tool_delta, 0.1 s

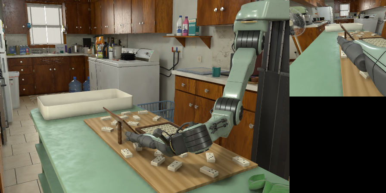R -44 411 804, -66 75 2, -18 -19 97, 33, tips 69 124 89, 34 168 120, 6 184 122, -23 174 117. Camera 446, 0 22 98, 100 0 0

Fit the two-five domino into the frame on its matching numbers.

R502510507497500502499t501500500i500503495m500500500r500500500
